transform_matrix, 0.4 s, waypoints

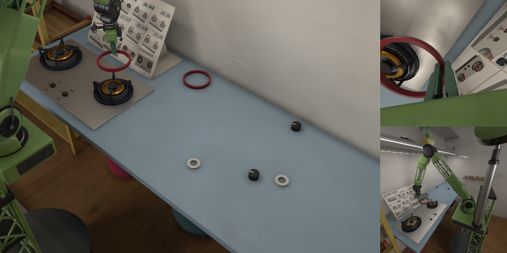R 707 135 963, 0 0 -100, 67 74 0, 7. Base. Camera -287 -1207 2077, 54 47 -70, 66 -75 0
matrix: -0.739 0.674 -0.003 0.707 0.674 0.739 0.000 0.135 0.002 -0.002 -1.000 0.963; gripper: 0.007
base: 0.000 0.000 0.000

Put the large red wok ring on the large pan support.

matrix: -0.739 0.674 -0.006 0.706 0.674 0.739 -0.001 0.134 0.003 -0.005 -1.000 0.964; gripper: 0.000
base: 0.000 0.047 0.222
